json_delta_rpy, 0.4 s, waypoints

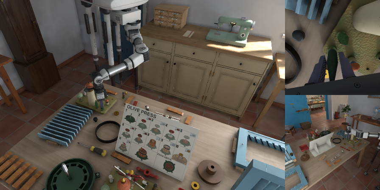R 492 -539 78, 1 0 -100, -88 47 -1, 29. Base. Camera 1358 -1027 972, -53 55 -64, 71 70 2

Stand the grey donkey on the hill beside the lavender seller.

{"arm": {"position": {"x": 6.2, "y": 7.3, "z": 80.9}, "rotation": {"roll": -0.2, "pitch": -0.1, "yaw": 3.5}, "grip": 0.36}, "base": {"forward": -0.1, "left": 0.0, "turn_left": 0.0}}
